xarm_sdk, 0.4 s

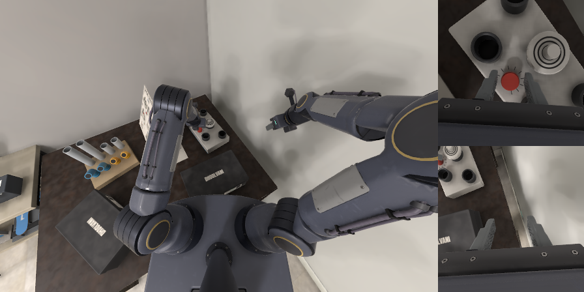R 451 -247 336, 40 13 -91, 30 -95 0, 53. L 636 128 103, 41 -5 -91, -12 -99 0, 43. Base. Head 0 59. Camera 41 -1 847, 52 0 -86, 0 -100 0
right.set_servo_cartesian([451.2, -247.2, 336.4, -180.0, -25.1, 17.6])
right.set_gripper_position(407)
left.set_servo_cartesian([635.9, 127.7, 102.6, -179.9, -24.4, -7.1])
left.set_gripper_position(335)
base.move(0.0, 0.0, 0.0)
head.move(0.1, 58.9)

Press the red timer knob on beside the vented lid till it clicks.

right.set_servo_cartesian([451.5, -247.1, 336.4, -180.0, -25.1, 17.6])
left.set_servo_cartesian([637.1, 127.6, 107.7, -180.0, -24.3, -7.0])
base.move(0.1, 0.1, 0.0)
